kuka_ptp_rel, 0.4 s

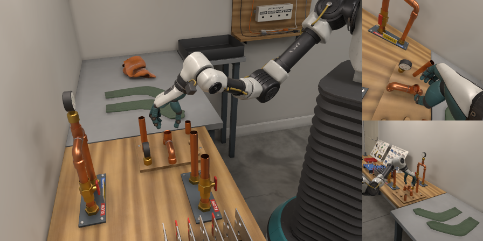R joints 36 24 84 -5 -90 41, 558 -468 918, 0 0 -100, 63 -77 0, 43, tips 15 18 125, 21 75 125, 4 76 126, -13 76 122, -28 78 109. Torso joints 325. Base. Camera 1144 163 1447, -62 -60 -52, -68 74 -4

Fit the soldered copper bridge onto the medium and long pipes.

PTP_REL {A1 -1.92, A2 -0.69, A3 -1.97, A4 -0.63, A5 3.65, A6 1.16}
GRIP(35.9)
SET_thumb({thumb_x -0.1, thumb_y 6.6, thumb_z -0.2})
SET_index({index_x 0.0, index_y -2.8, index_z -0.2})
SET_middle({middle_x 0.0, middle_y -2.5, middle_z -0.2})
SET_ring({ring_x 0.0, ring_y -1.0, ring_z 0.0})
SET_little({little_x 1.0, little_y -1.9, little_z 0.0})
